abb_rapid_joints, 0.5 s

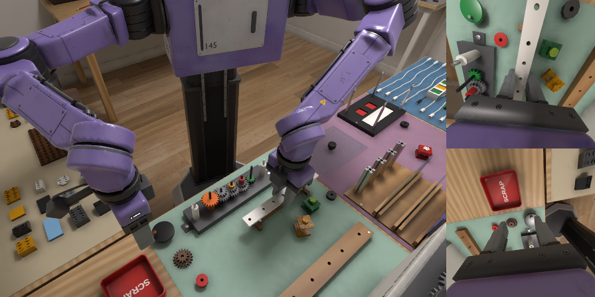R joints 84 61 96 94 -58 -110 -41, 534 -327 935, 0 0 -100, -94 -33 0, 56. L joints 104 9 57 84 -51 -73 16, 504 5 853, 0 0 -100, 94 33 0, 25. Torso joints 743. Base. Camera 829 -254 1404, -67 22 -71, 31 95 0
T_ROB_R: MoveAbsJ [83.8,60.7,95.5,93.7,-57.6,-109.5,-41.0], vmax, fine, tool0;
T_ROB_R: g_MoveTo 56.4;
T_ROB_L: MoveAbsJ [103.7,9.0,56.7,83.8,-50.9,-72.6,15.5], vmax, fine, tool0;
T_ROB_L: g_MoveTo 25.2;
Set_torso [743.2];
Set_base [0.0,0.0,0.0];

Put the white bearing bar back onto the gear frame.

T_ROB_R: MoveAbsJ [83.8,60.8,95.5,93.7,-57.6,-109.5,-41.1], vmax, fine, tool0;
T_ROB_L: MoveAbsJ [110.8,8.5,59.4,86.0,-43.4,-78.1,18.1], vmax, fine, tool0;
T_ROB_L: g_MoveTo 0.1;
Set_base [-0.1,0.0,0.0];
